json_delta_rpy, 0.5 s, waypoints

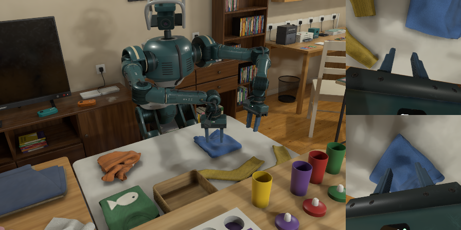R 489 -21 824, -2 6 -100, -62 -79 -4, 52. L 535 157 856, 0 -15 -99, -100 -1 0, 37. Base. Camera 1433 -692 1496, -81 40 -42, 47 88 -6

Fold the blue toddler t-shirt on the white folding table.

{"right": {"position": {"x": 11.4, "y": -15.1, "z": 0.9}, "rotation": {"roll": 1.5, "pitch": 1.6, "yaw": -20.6}, "grip": 0.42}, "left": {"position": {"x": -5.0, "y": -29.9, "z": -10.6}, "rotation": {"roll": 0.0, "pitch": 0.0, "yaw": -0.1}, "grip": 0.28}, "base": {"forward": 0.1, "left": 0.0, "turn_left": 0.0}}
